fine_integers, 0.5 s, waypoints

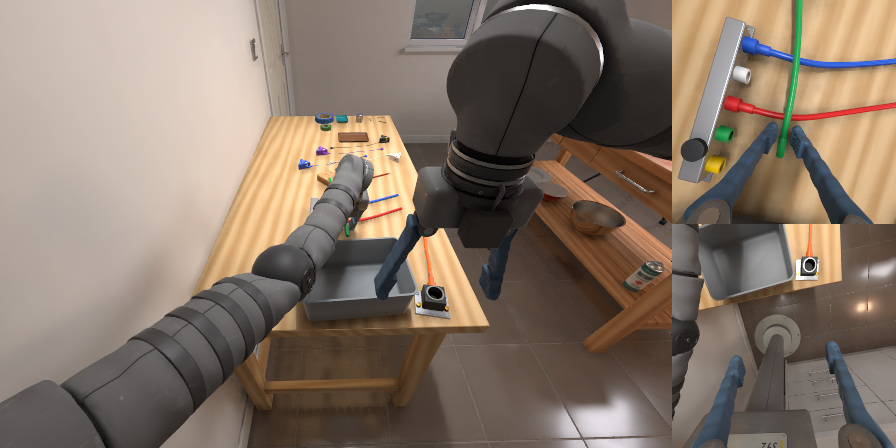R 327 -94 323, 0 0 -100, 12 -99 0, 124. L 761 52 30, 30 8 -95, 25 -97 0, 20. Camera 103 10 614, 75 9 -66, 12 -99 0
32678,-9412,32332,-31346,-1820,21,12400,76082,5238,3047,-30378,-3882,-4899,2018

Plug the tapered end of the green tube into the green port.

32679,-9413,32333,-31346,-1820,20,12400,76067,5348,4145,-30465,-3488,-4911,1
